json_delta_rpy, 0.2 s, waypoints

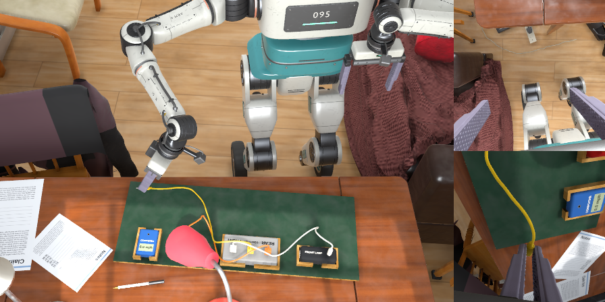R 489 -533 854, 8 -48 -88, 88 -37 28, 11. L 300 120 986, 0 0 -100, 0 -100 0, 128. Base. Camera 1251 -366 2113, -56 5 -83, 9 100 0

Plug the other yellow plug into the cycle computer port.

{"right": {"position": {"x": 17.8, "y": 1.6, "z": 8.1}, "rotation": {"roll": 9.1, "pitch": -9.1, "yaw": -10.2}, "grip": 0.00}, "left": {"position": {"x": 0.0, "y": 0.0, "z": 0.1}}, "base": {"forward": 0.2, "left": 0.0, "turn_left": 0.0}}
